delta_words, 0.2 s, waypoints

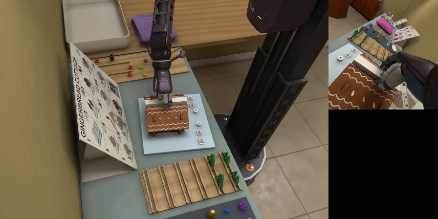R 45 749 634, 3 100 -5, 10 -5 -99, 35, tips 13 15 105, 20 63 106, 6 63 106, -9 34 53, -18 33 49. Base. Camera 1750, 4 79 62, 100 -5 0

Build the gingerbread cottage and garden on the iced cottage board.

R left 3 up 22 away 5 cw 1 close 1t500500500i500500500m500500500r500500501l500500500
